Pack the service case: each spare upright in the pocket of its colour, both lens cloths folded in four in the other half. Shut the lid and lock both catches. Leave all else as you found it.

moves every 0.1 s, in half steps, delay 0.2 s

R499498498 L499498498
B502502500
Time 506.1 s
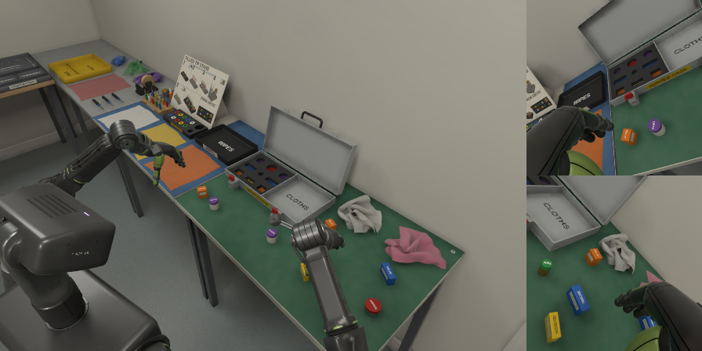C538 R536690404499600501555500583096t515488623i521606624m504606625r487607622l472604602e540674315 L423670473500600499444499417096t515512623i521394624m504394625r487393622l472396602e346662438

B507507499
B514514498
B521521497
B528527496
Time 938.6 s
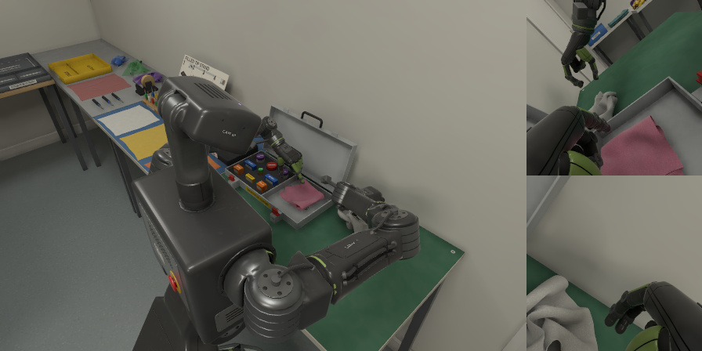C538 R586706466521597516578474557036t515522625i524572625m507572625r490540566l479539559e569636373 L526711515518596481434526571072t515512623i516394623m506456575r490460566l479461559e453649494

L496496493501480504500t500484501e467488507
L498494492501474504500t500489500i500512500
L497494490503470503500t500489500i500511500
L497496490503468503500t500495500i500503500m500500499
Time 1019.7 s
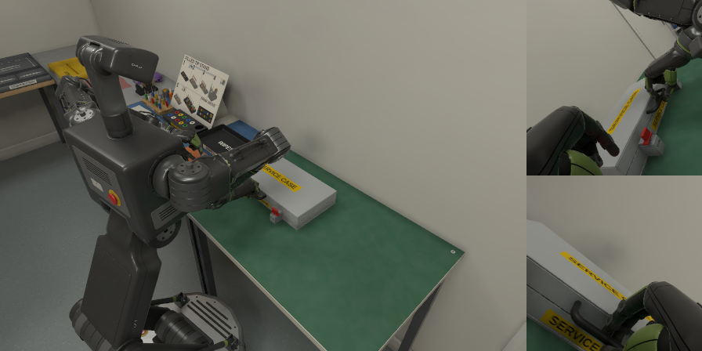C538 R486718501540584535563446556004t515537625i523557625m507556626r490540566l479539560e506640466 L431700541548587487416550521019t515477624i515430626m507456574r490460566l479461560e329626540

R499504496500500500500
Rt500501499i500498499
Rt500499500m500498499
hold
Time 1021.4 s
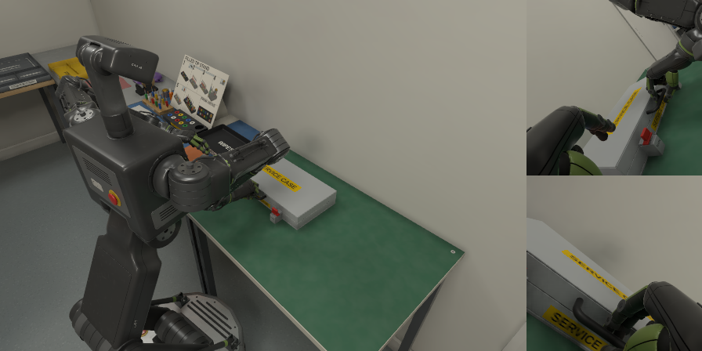C538 R486719501541584536563446555004t514537625i524557625m507556626r490540566l479539560e506641466 L431700541548587487416550521096t515512623i523397625m506399625r490460566l479461560e329626540

Rt501494500i499505500m500506499
Ri499506500m500507500
Rm499506500
Ri501502500m499502501
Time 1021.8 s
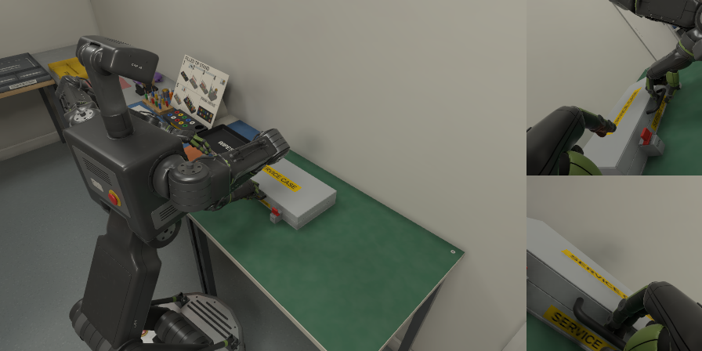C538 R486719501541584536563446556011t515534625i523559625m507560624r490540566l479539560e506641466 L431700541548587487416550521096t516512623i523398625m506394625r490460566l479461560e329626540

R501498498
R499500496m500500501
R498498494
R496494493m500499500
R493488491
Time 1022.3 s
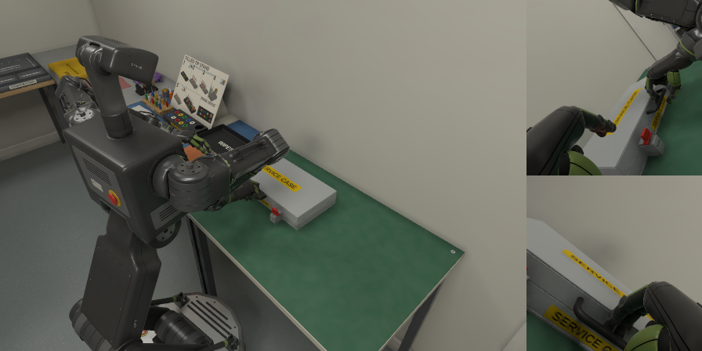C538 R485719501541584536563446556017t515531624i524563625m506563626r490540566l479539560e505641466 L431700541548587487416550521096t516512623i523398625m506394625r490460566l479461560e329626540

R492482492
R489476489
R486474485i499498500m500498499
R487472485i500499500m500499499e491480511
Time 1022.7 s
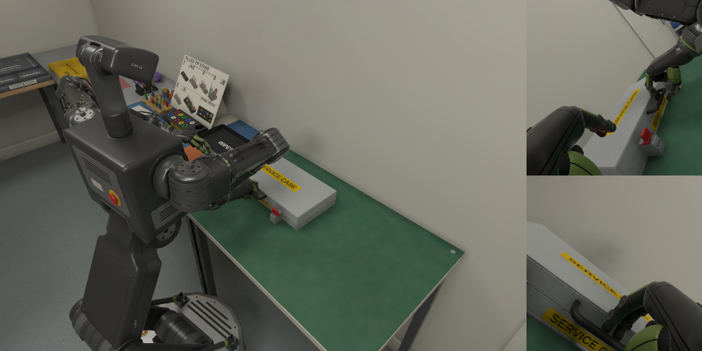C538 R484716500541584536563446555017t515531625i524563626m506563626r490540566l479539560e505641467 L431700541548587487416550521096t516512623i523397625m506394625r490460566l479461560e329626540

R489474489e481470520
R493482491e482474517
Re490492507
hold
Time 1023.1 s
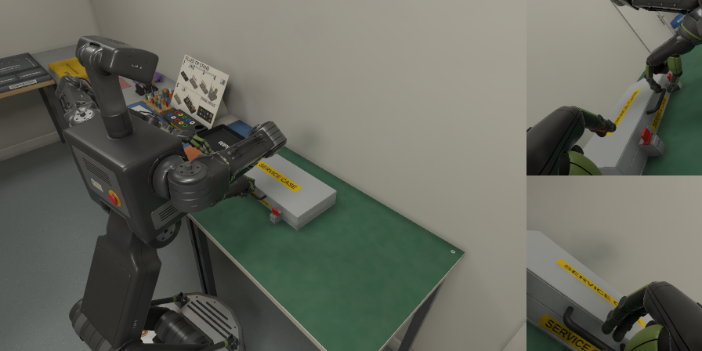C538 R481711497541584536563446556016t515531625i524562625m506562625r490540566l479539560e503637469 L431700541548587487416550521096t516512623i523397625m506394625r490460566l479461560e329626540

hold
hold
hold
R504498499t500501500i500499500e507504494 L501502498502498501500t499483502i501509500m500510500
R511500501498500501500e514500490 L503508497507496502500t499482502i501511500m500512500
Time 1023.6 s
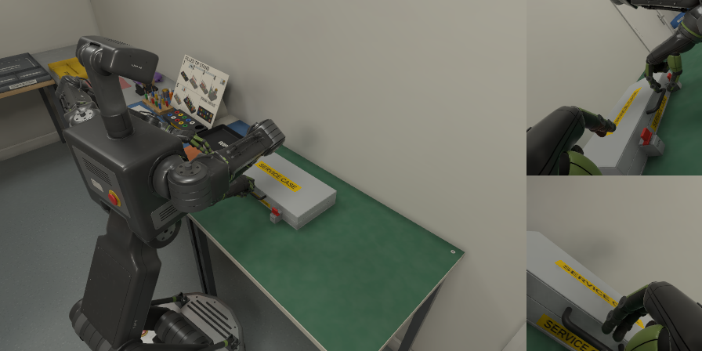C538 R481711497541584536563446556016t515531625i524562625m506562625r490540566l479539560e502635470 L431700541548587487416550521096t516512623i523397625m506394625r490460566l479461560e329626540

R519502501496500501500e516492489 L505512496510494506500t500485501i500510500m500511500
R523502502e516490489 L506516498512494507500t500489500i500510500m500512500e500512500
R525504501496498501500e520494484 L508518498512494507500t500488500i500511500m500512500
R527504501e526494480 L508520498512492507500t500487500i500510500m500512500
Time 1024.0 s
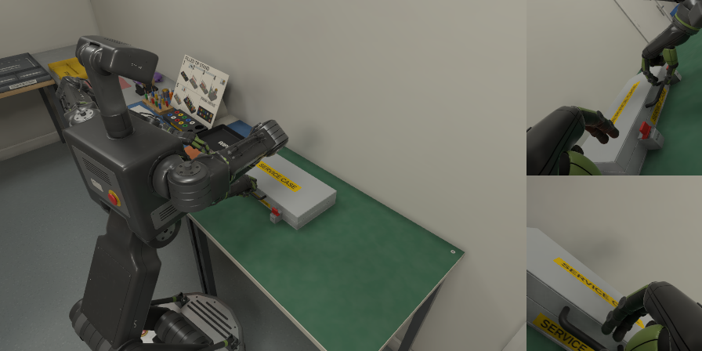C538 R484711498541585534563447556015t515532624i524561625m506562625r490540566l479539560e505635468 L431702541546588493414546521071t515494625i524409626m506407625r490460566l479461560e329627540

R528504503496500501500e519492484 L508518498514492506500t500489500i500511500m500512500
R528504503496500501500e515488487 L508518498514492506500t500491500i500512500m500512500
R528504503496500501500 L508520498514492506500t500491500i500513500m500513500
R534508503496500499500 L508520498515492508500t500490500i500513500m500513500
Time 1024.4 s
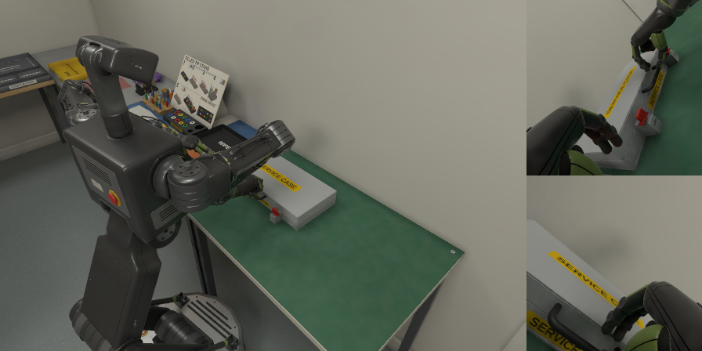C538 R489713499540586532563449558016t516531625i524561625m506562625r490540566l479539560e509633465 L433707541542591504411540521041t515480625i524424626m506423626r490460566l479461560e330630540

R541512505496500499500t497504499 L510520499515492508500t500496499i500504499m500503499l500500499
R545516506496502499500t495507499 L513522501515492508500t501486496i499508497m500507497r500500498l500499498
R552520508495502497500t493510498 L515524502512492507500t500497499i500504499m500503499r499500500l500499500
R557524509495502495500t491513498 L516524504512492507500t501489497i499508499m500507498r500500499l500500499
